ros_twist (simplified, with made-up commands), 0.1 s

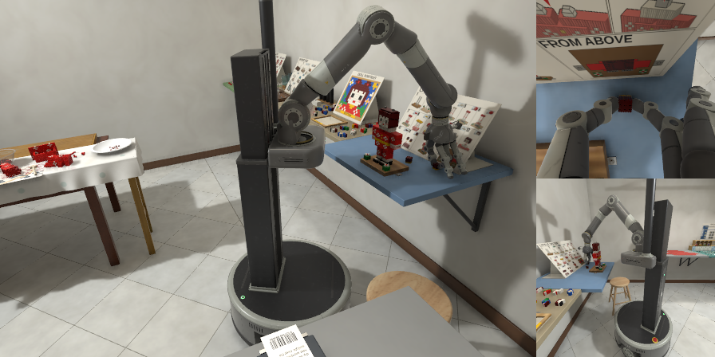R 622 131 816, 11 6 -99, 43 -90 0, 17, tips 0 -22 175, 30 108 170, 0 18 177, -30 108 169. Base. Camera 209 -1232 1427, -19 87 -45, 98 18 -7

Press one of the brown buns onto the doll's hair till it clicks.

twist: {linear: {x: -0.037, y: -0.004, z: 0.181}, angular: {x: -0.03, y: 0.03, z: -0.35}}
gripper: {position: 0.002}
thumb: {thumb_x: 0.000, thumb_y: 0.000, thumb_z: 0.000}
index: {index_x: 0.000, index_y: 0.000, index_z: 0.000}
middle: {middle_x: 0.000, middle_y: 0.000, middle_z: 0.000}
ring: {ring_x: 0.000, ring_y: -0.024, ring_z: 0.010}
cmd_vel: {linear: {x: 0.000, y: 0.000}, angular: {z: 0.00}}
